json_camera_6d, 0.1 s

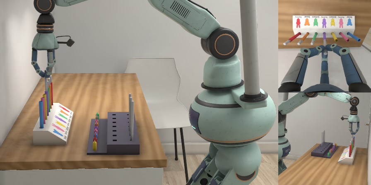R -339 -69 1591, -3 97 23, -43 19 -88, 3, tips 0 -8 146, 10 5 146, -8 5 146. Base. Camera 558, 2 -97 -26
{"arm": {"position": [-0.339, -0.069, 1.591], "rotation": [0.902, 0.127, -0.414, -0.431, 0.193, -0.881], "gripper": 0.003, "thumb": [0.000, -0.008, 0.146], "index": [0.010, 0.005, 0.146], "middle": [-0.008, 0.005, 0.146]}, "base": [0.000, 0.000, 0.000]}

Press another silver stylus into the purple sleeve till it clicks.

{"arm": {"position": [-0.339, -0.034, 1.600], "rotation": [0.902, 0.129, -0.413, -0.431, 0.192, -0.882], "gripper": 0.004, "thumb": [0.000, 0.007, 0.137], "index": [-0.009, -0.006, 0.133], "middle": [0.012, -0.005, 0.133]}, "base": [0.000, 0.000, 0.000]}
